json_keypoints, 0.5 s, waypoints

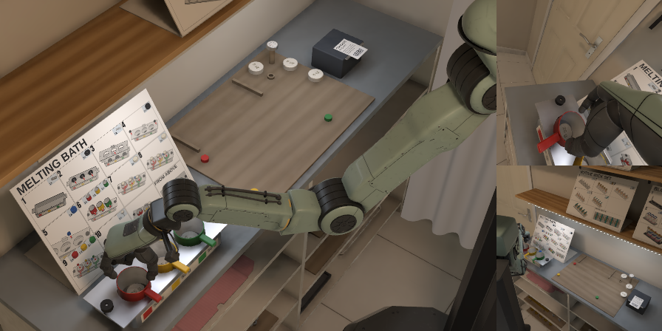R 774 165 105, 0 0 -100, 100 0 0, 40, tips 19 15 149, 20 97 150, 8 52 89, -13 49 80. Base. Camera 479 1081 1422, 3 -69 -72, -100 -4 0
{"arm": {"points": [774.0, 165.3, 225.1, 743.7, 165.1, 105.2, 804.1, 165.2, 105.1], "thumb": [19.2, 15.1, 148.9], "index": [19.6, 97.1, 150.0], "middle": [8.3, 52.2, 89.0], "ring": [-13.4, 48.6, 79.6]}, "base": [0.0, 0.0, 0.000]}

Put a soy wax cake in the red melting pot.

{"arm": {"points": [716.5, 179.2, 234.1, 674.2, 187.9, 113.9, 759.6, 171.0, 114.2], "thumb": [19.1, -4.5, 149.0], "index": [19.5, 116.2, 150.0], "middle": [8.4, 52.6, 88.6], "ring": [-13.4, 48.7, 79.0]}}
